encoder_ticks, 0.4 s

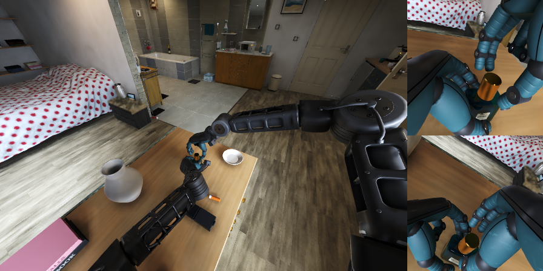R joints -47 130 31 97 120 -28 3, 604 -289 88, -4 9 -99, 92 39 0, 48, tips 15 14 125, 24 76 125, 6 77 125, -10 40 66. L joints 70 -10 -89 67 14 -59 136, 599 -280 35, 31 -70 -65, -92 -39 -2, 47, tips 15 -15 124, 24 -77 126, 6 -77 125, -10 -40 66. Torso joints 531. Base. Camera 228 -51 585, 61 -45 -65, -60 -80 0
1511,3527,2396,3152,3408,1729,2085,48,15,14,125,24,76,125,6,77,125,-10,40,66,2846,1929,1038,2808,2209,1377,3596,47,15,-15,124,24,-77,126,6,-77,125,-10,-40,66,531,0,0,2048

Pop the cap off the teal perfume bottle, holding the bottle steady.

1499,3530,2393,3153,3401,1745,2089,34,15,21,125,24,68,125,6,69,125,-10,40,66,2843,1919,1038,2790,2205,1384,3596,33,15,-21,124,24,-68,126,6,-69,125,-10,-40,66,531,0,0,2048
